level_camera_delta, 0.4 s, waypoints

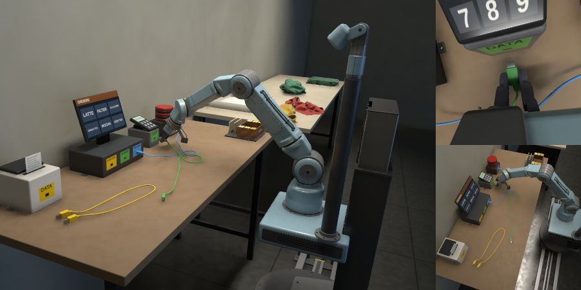R -222 541 1701, -51 84 20, 37 0 93, 16. Base. Camera 583, 2 31 95, 100 -6 0

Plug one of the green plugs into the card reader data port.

R482497506500501501493 B500500500
